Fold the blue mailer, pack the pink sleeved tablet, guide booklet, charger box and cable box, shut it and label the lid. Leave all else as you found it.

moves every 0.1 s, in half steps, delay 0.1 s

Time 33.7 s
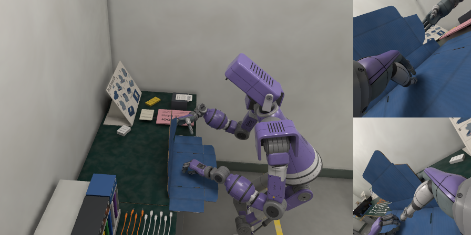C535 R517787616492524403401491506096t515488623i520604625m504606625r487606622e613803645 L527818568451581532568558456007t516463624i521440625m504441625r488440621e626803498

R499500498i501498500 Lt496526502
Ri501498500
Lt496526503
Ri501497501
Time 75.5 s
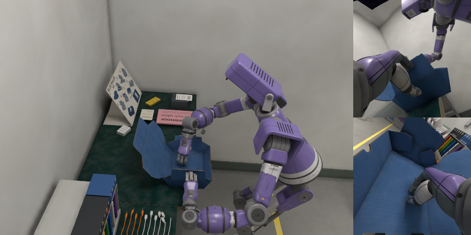C535 R523819588499600500469500405011t515534624i521559625m504559625r488560622e580777663 L529798529504548587498588452069t515495624i521412625m504410625r488410622e596787475

L489498525
L495500510i500498500
hold
hold
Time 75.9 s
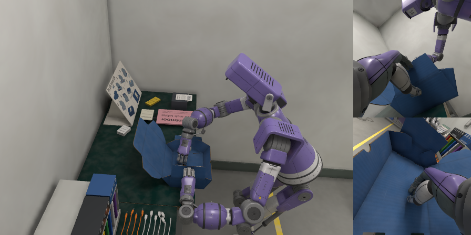C535 R523819588499600500469500405010t515534624i521560625m504559625r488560622e580777663 L528797533505547588498588453070t515495624i521410626m504410625r488410622e593788479

R506510500t505495501i500506501m500504500r500504500
R506494500t505488501i500513500m500510500r500509500
R504458499t504479501i501520500m500515500r500511500
R500422500497502499500t500478499i500522499m500517500r500512500 Li501500500
R498408507487508494500t496483499i500516500m500517500r500514500
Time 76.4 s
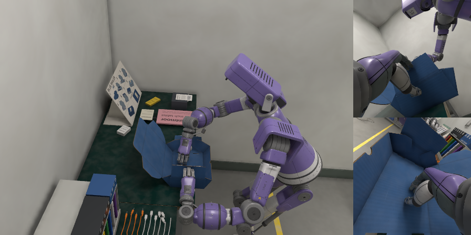C535 R524816588500600500469500405032t520523625i521572626m504569625r488568622e580776664 L527797533504547588498588453070t515495624i521410626m504410625r488410622e593788479

R499418515476518485500t496486499i500513500m500517500r500516501
R499432522463528477500t497486500i500513500m500517500r500519500 L501502502
R500444525452534472500t498484500i500512501m500518500r500521499 Li499500500
R499452530447536469500t499485499i500513499m500515500r500519499
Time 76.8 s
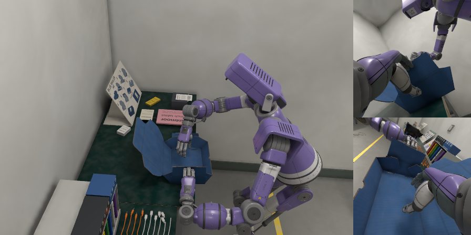C535 R524798590508598484458489410074t516502625i521592626m504591626r488588623e581773668 L527797533504547588498588453070t515495624i522410626m504410625r488410622e593788479

R500456532447536469500t500491498 Li499501500
R499468534447538469500i500504499 Li500501500
R496482537447538469500
R491498543447536469500 Lm499500500
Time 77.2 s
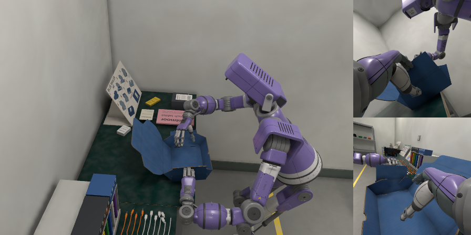C535 R525789594518585450435472429096t515489623i521605625m504605626r488607622e592775675 L527797533504547588498588453070t515495624i521411626m504411625r488410622e593788479

R489512548449536469500
R490522552447538467500
R490524552447538469500
R490524546455534473500
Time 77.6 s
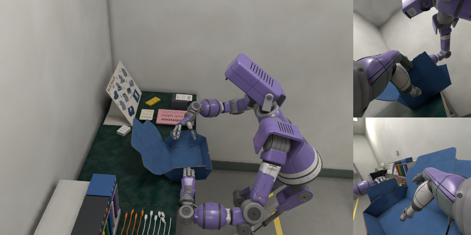C535 R523787602516555418413468461096t515488623i521605624m504606626r488607622e606782675 L527797533504547588498588453069t515495624i521411626m504411625r488410622e593788479

R491524537463528477500
R491522518476516485500e522520484 Lm501500500
R494522500489506493500e503512490
R503520495497502492500
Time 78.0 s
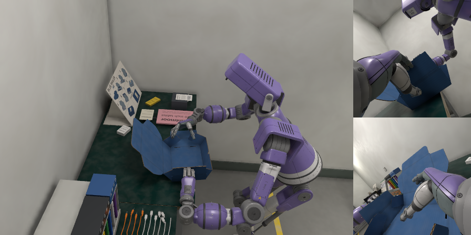C535 R520791610503524403403479492096t515488623i521605624m504606626r488607622e615788671 L528797533504547588498588453069t515495624i521411626m504411625r488410622e593788479

R512518498500500487500
R525514498501496489500
R532510495500494494500
R536510494498494494500
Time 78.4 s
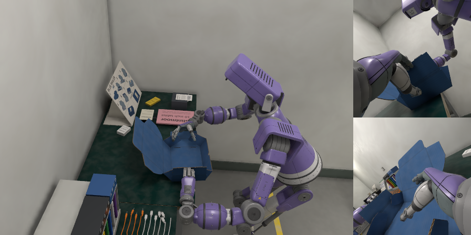C535 R522795610505523403401485492096t515488623i521605624m504606626r488607622e617787672 L527797533504547588498588453069t515495624i521411626m504411625r488410622e593789478

R537510496498492494500r499500500
R535510497497490492500 Lm499499500
R533512497497490491500
R530512496496490489500
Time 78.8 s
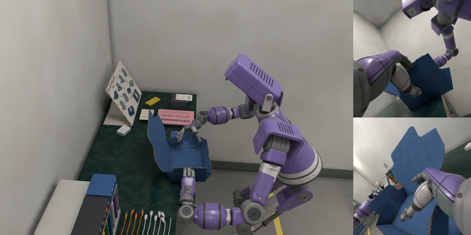C535 R530797609511522403401489487096t515488623i521605624m504606626r488607621e621786674 L527797533504547588498588453069t515495624i521411626m504411625r488410622e593789478

R524510496498492488500 Lm500499500
R512506498500494494500
hold
hold
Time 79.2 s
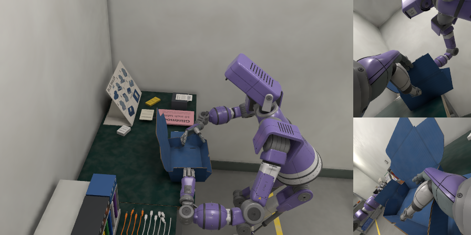C535 R535799608517520403402496481096t515488623i521605624m504606626r487607621e623785675 L527797533504547588498588453069t515495624i521411626m504411625r488410622e593789478

hold
hold
hold
R503498501
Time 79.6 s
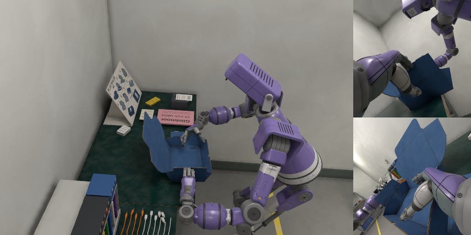C535 R535799608518520404402495481096t515488623i521605624m504606626r487607621e622785675 L527797533504547588498588453069t515495624i521411626m504411625r488410622e593789478

R504498501
hold
hold
hold
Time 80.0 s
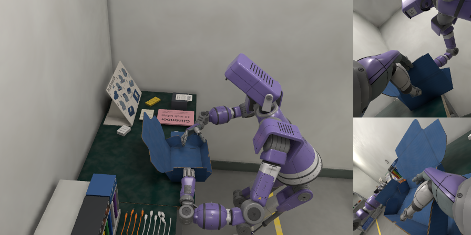C535 R536798608518520404402495481096t515488623i521605624m504606626r487607621e623785675 L527797533504547588498588453069t515495624i521411626m504411625r488410622e593789478

Lm501499500
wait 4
Lm499499501
R498500501498500501500t500509502i500496501m500497500r500496500
R498502501497496503500t500515502i500491501m500491500r500490500 Lm499499500
R499504503498494507500t500516501i500487501m500489500r500488500
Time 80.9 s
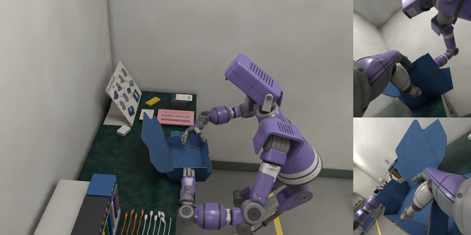C535 R536798608518519403402495481096t515489623i521604625m504605626r487606622e623785675 L527797533504547588498588453070t515495624i521411626m504410626r488410622e593789478

R496504501t500512500i500488500m500489500r500488500
R496502499499500504500t500510500i500489500m500489500r500488500
R496502499499502504500t500512500i500490500m500489500r500488500
R497502499t500513500i500489500m500488500r500488500
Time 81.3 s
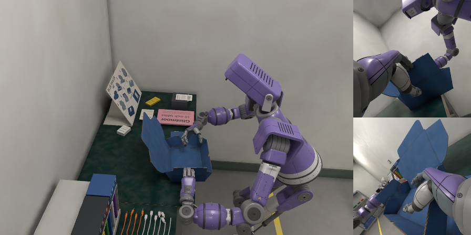C535 R535799608519519404403491479067t515507625i521588626m504591626r487590622e622787673 L527797533504547588498588453070t515495624i521411626m504410625r488410622e593789478

R497502499501502502500t500511500i500489500m500488500r500488500
R497502497501502504500t500509500i500488500m500488500r500488500
R495502497499504504500t500502500i500494500m500489500r500493500
R496502499499504504500t500502500i500494500m500494500r500495500
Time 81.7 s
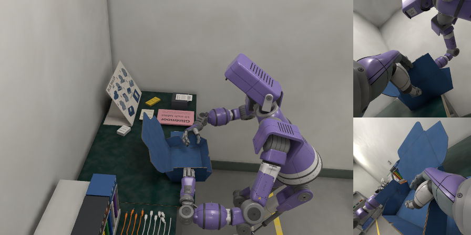C535 R535799608518519404403490480042t515520625i521576626m504578626r487577622e622788672 L527797533504547588498588453070t515495624i521411626m504410625r488410622e593789478

R497502499499502504500t500501499i500497499m500499499r500497500
R497502499501502504500t500507499i500494499m500499499 Lm501500500
R497502497501504504500t500502500i500499500 Lm501500500
R497502497499504504500t500502500i500499500
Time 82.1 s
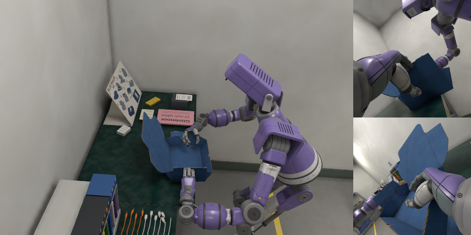C535 R533800608515520403403486482030t515524624i521568625m504570625r487569622e622789671 L527797533504547588498588453070t515495624i521411626m504410625r488410622e593789478

R497502497499504504500t500498500i500502500 Lm499500500
R497502499501504504500t500499500 Lm499500500
R497500499501504504500
R497500497500504506500
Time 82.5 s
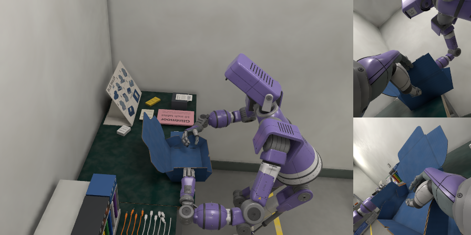C535 R533800607512520403403483485028t515525624i521568625m504569625r487569622e623790670 L527797533504547588498588453069t515495624i521411626m504411625r488410622e593789478

R497502497500504506500
R497504497500506506500
R497504497502506506500
R497504497503506508500
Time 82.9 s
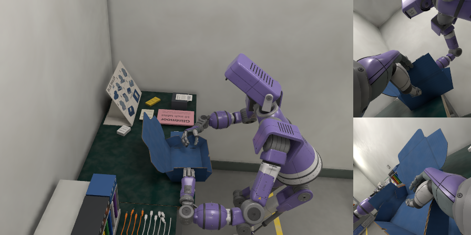C535 R532801607507521403403479488029t515525624i521569625m504569625r487569622e624791668 L527797533504547588498588453069t515495624i521411626m504411625r488410622e593789478

R497504497503508509500
R496504495502510512500
R494504496503512514500
R496506495504512513500
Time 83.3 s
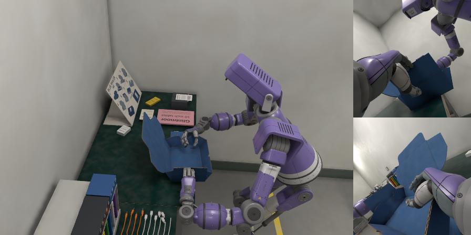C535 R531802606500523403404473493029t515525624i521569625m504569625r487569622e626793665 L527797533504547588498588453069t515495624i521411626m504411625r488410622e593789478

R496506495504512513500
R497506497503510509500
R499504498
hold
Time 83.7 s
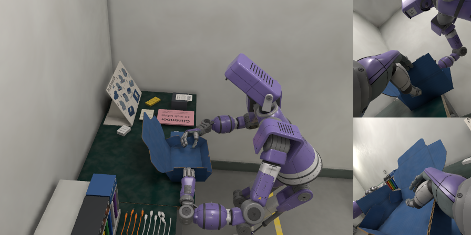C535 R529802605490526404407464500029t515525624i521569625m504569625r487569622e629796661 L527797533504547588498588453069t515495624i521411626m504411625r488410622e593789478

hold
Rt500498500i500502500m500502500r500502500 Lm501499500
Rt499491500i500508500m500507500r500508500
Rt499484500i500513500m500513500r500513500
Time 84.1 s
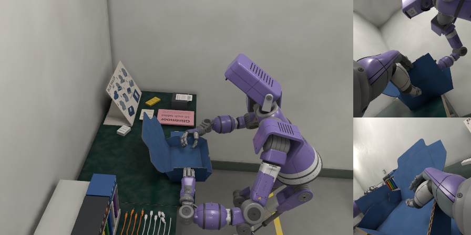C535 R530803605490527404407464500031t515524624i521570625m504570625r487570622e629796661 L527797533504547588498588453069t515495624i521411626m504411625r488410622e593789478

Rt500477499i500516500m500516500r500515500
R500502500498500501500t500474498i500517500m500517500r500517500
Rt501472496i500517500m500517500r500517500
Rt500474494i500514500m500517500r500517500 Lm499500500
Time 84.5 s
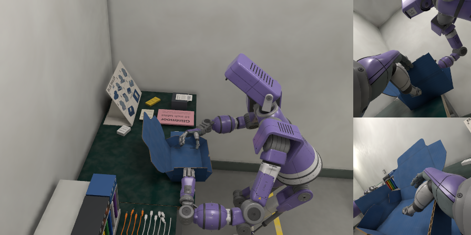C535 R529803605490527404407464500078t515497623i521590625m504590625r487590622e629796661 L527797533504547588498588453070t515495624i521411626m505411625r488410622e593789478

Rt501481493i500510499m500514500r500514500
Ri500507499m500508500
Rt500497498i500505499
Rt500503501
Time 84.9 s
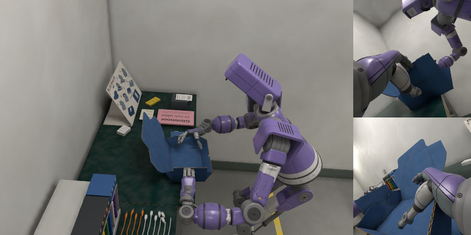C535 R529803605489527404407464500096t517474616i521604624m504606625r487607622e629796661 L527797533504547588498588453069t515495624i521411626m504411625r488410622e593789478

Rt499507503
Rt500509504
Rt498509504
Rt500508503
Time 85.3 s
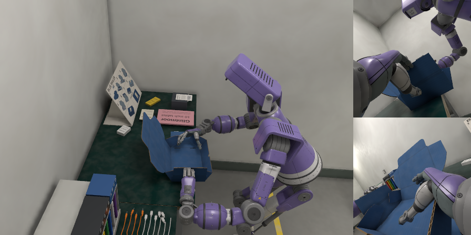C535 R529803605489527404407464500096t517482620i521606624m504606625r487607622e629796661 L527797533504547588498588453069t515495624i521411626m504411625r488410622e593789478

R501496497t501507502e501496504
R501486497t501506502
R500476500t500503501 Lm501499500
R500468500t499498500
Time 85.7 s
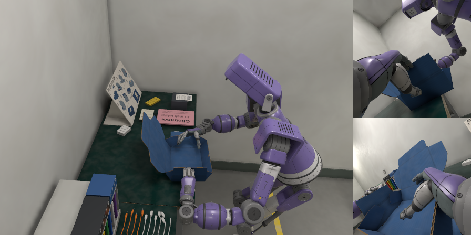C535 R530801605490526404407464500096t517491623i521606624m504606625r487607622e629795662 L527797533504547588498588453069t515495624i521411626m504411625r488410622e593788479

R501466502t499497499
R499466504
R485472524498492494500t499498500
R465476554497484484500
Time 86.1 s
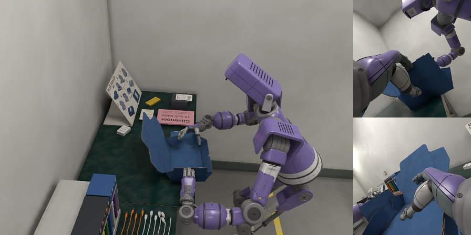C535 R529794606490526404407464500096t516489623i521606624m504606625r487607622e629793666 L528797533504547588498588453069t515495624i521411626m505411625r488410622e593788479

R456484570497478478500 Lm499499500
R458490569497478478500
R468500549497486484500
R480514523
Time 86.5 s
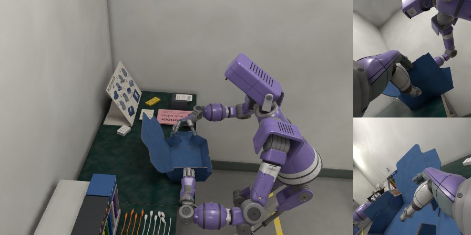C535 R521791619508524403403478487096t515487623i521606624m504606625r487607622e616787673 L527797533504547588498588453070t515495624i521411626m504410625r488410622e593788479

R497522505501498491500
R508520499501498485500
R519516500501498485500e512486517 Lm500500501
R531514498499494490500
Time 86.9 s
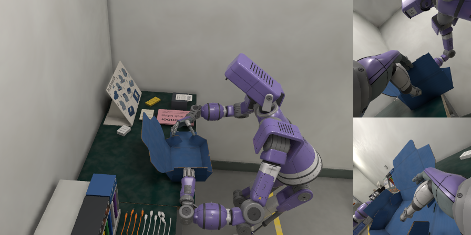C535 R521795621512522403402486485096t515487623i521606624m504606625r487607622e612785673 L527797533504547588498588453070t515495624i521411626m504410625r488410622e593788479

R537512496498490494500
R537516496497488492500r500499500
R531514498499488490500
R525514498501490489500 Lm500500499
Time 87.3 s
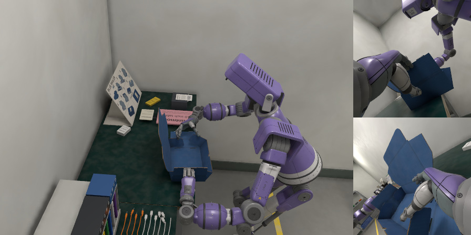C535 R529797620520520404403491478096t515487623i521606624m504606625r488607622e616784675 L527797533504547588498588453069t515495624i521411626m504411626r488410622e593788479

R516508499499492492500r499499500
hold
hold
Rr499499500
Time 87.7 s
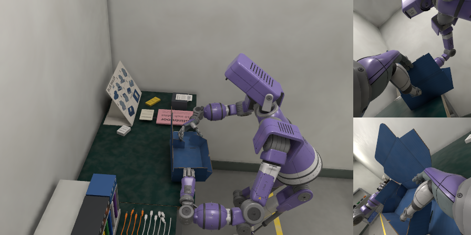C535 R532798620525519405404495474096t515487623i521606624m504606625r488607621e616783676 L527797533504547588498588453069t515495624i521411626m504411625r488410622e593788479

hold
Rr498500500
hold
hold
R500502500 Lm501499500
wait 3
Rr499500501
hold
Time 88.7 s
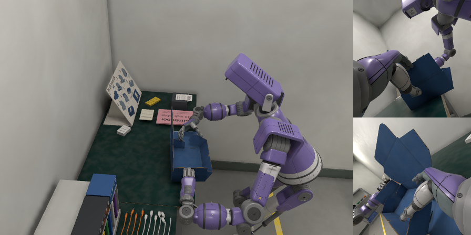C535 R532798620525519405404495474096t515487623i521606624m504606625r487607621e616783676 L527797533504547588498588453069t515495624i521411626m505411625r488410622e593788479

Lm499499501
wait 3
Rr500500499
hold
Lm500500499
hold
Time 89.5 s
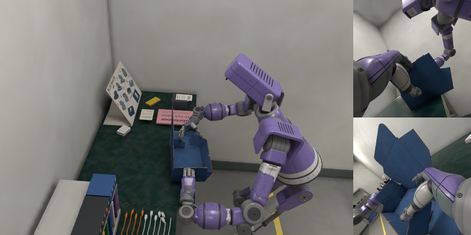C535 R532798620525519405404495474096t515487623i521606624m504606625r488606622e616783676 L528797533504547588498588453070t515495624i521411626m504410626r488410622e593788479

hold
hold
Rr499501500
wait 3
R499502503499496503500t500507501i500495501m500498500r499497500
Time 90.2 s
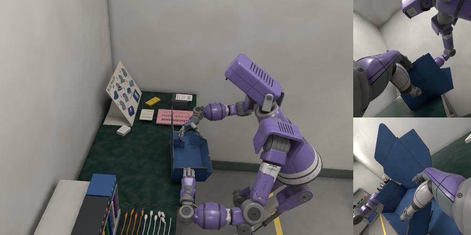C535 R532798620525519405404495474096t515487623i521606624m504606625r488607621e616783676 L527797533504547588498588453069t515495624i521411626m504411625r488410622e593788479

R499502504497492505500t500513501i500489501m500492500r500492500
R499502503497496505500t500516501i500485501m500488500r500487500 Lm500499501
R496502499t500514500i500488500m500488500r500487500
R497502499501502502500t500513500i500488500m500488500r499487500
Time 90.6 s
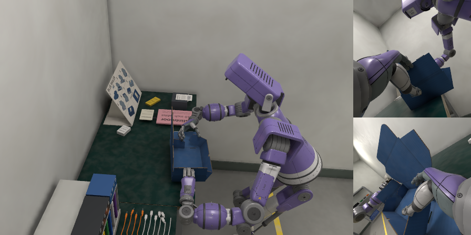C535 R532799621527519406405492471082t515500624i521594625m504599625r488599621e615784675 L527797533504547588498588453069t515495624i521411626m504411625r488410622e593788479

R497502499501502502500t499513500i500488500m500488500r499487500
R497502499499502503500t499513500i500488500m500488500r499487500
R495502497499502504500t500511500i500488500m500488500r500488500
R495502497499502504500t500509500i500489500m500488500r500488500
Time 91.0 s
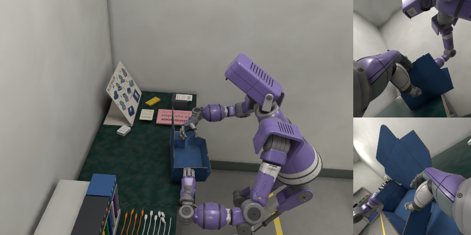C535 R531799620525519405404490472047t515517624i521577626m504581625r487581621e615785674 L527797533504547588498588453069t515495624i521411626m504411626r488410622e593788479

R497502497499502504500t500507500i500495500m500488500r500490500
R497502497499502504500t500502500i500496500m500495500r500495500 Lm501499499
R497502499499502504500t499502500m500496500r500497500
R497502499499502504500t500501500i500497500m500499500
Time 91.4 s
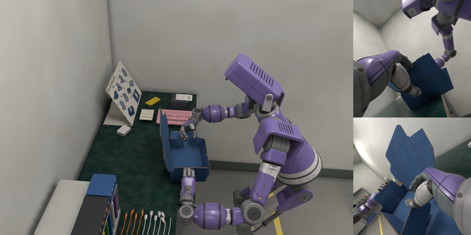C535 R530799620523520405404487474030t516524624i521569626m504570625r488570621e615786673 L527797533504547588498588453070t515495624i521411626m504411625r488410622e593788479

R497502497499504504500t500505499i500496499m500498499
R497502497
R497502497501504504500i500499500m500498500 Lm499500500
R497504497499504504500t499501500
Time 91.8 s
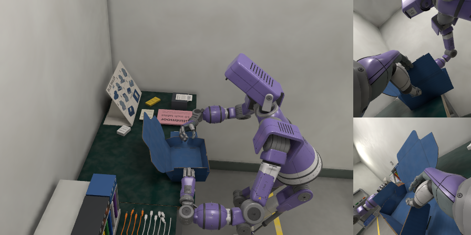C535 R530800619521520404404484476023t516528624i521565625m504568624r488568621e615787672 L527797533504547588498588453070t515495624i521411626m505410625r488410622e593788479

R497504497500504506500
R497504497500504506500t499500500 Lm500500501
R497504497500506506500t499501500
R497504497500506506500t499500500
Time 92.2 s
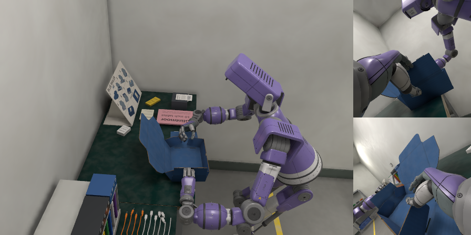C535 R529800619517521404404481479022t516529624i521566625m504566625r488568621e616788671 L528797533504547588498588453069t515495624i521411626m504411625r488410622e593788479

R497506497502506506500t499499500m500501500
R497506497503506508500i500501500
R497508497501508510500t498497501
R496508495502512512500
